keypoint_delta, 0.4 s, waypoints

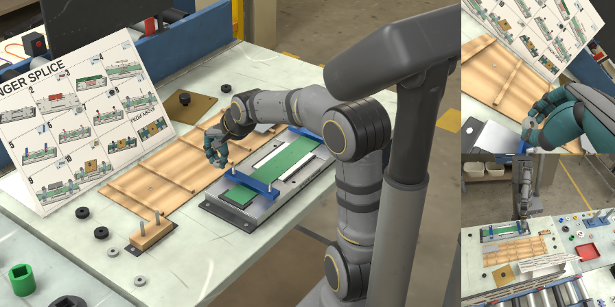R -50 867 1188, 0 100 0, -58 0 82, 17, tips 13 23 104, 20 52 105, 5 53 106. Base. Camera 953, -1 58 81, 100 2 0

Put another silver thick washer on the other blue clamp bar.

R531507512490500509510501487t500506499i500497500m500496498 B500500500
